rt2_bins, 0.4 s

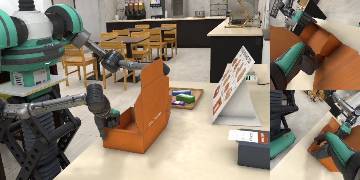R 413 -120 53, -6 8 -99, -25 96 10, 31, tips 15 34 124, 23 96 127, 6 64 126, -10 40 66, -21 39 60. L 509 116 40, 20 -12 -97, 13 99 -10, 0, tips 20 -36 106, 19 -50 107, 7 -45 62, -10 -43 56, -22 -42 50. Base. Camera 943 -921 495, -43 86 -28, 90 43 -5

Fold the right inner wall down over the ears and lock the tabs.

0 128 128 128 128 128 128 250 131 152 115 127 114 130 127 116 121 128 128 123 129 129 125 128 128 128 128 128 128 255 128 128 128 128 128 128 128 128 128 128 128 128 128 128 128 128 128 128
